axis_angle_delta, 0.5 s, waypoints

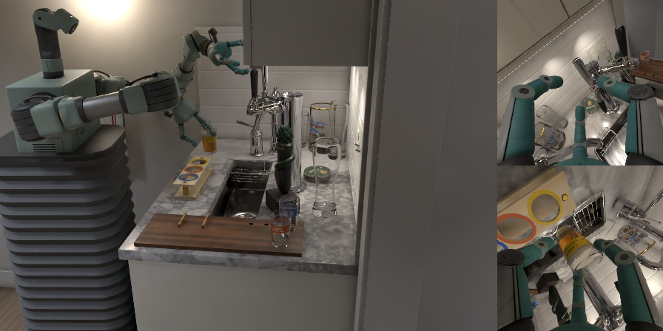R 478 116 176, 56 27 -78, 70 36 62, 66, tips 0 -53 147, 32 14 152, -33 14 153. L 617 178 410, 78 -59 -21, -60 -80 1, 61, tips 0 38 147, 33 -19 147, -33 -19 146. Base. Camera 681 -1472 678, -3 93 -37, 100 3 -2

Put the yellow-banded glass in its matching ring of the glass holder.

right position: -4.3 0.4 -2.4; rotation: -0.70 0.05 -0.71 0.6; gripper: 5.2; thumb: 0.0 0.0 0.0; index: -1.4 -0.3 -0.2; middle: 1.4 -0.2 -0.2
left position: 0.0 0.1 0.0; gripper: 6.0; thumb: 0.0 0.0 0.0; index: 0.1 0.0 0.0; middle: 0.0 0.0 0.0
base: 0.0 0.0 0.0
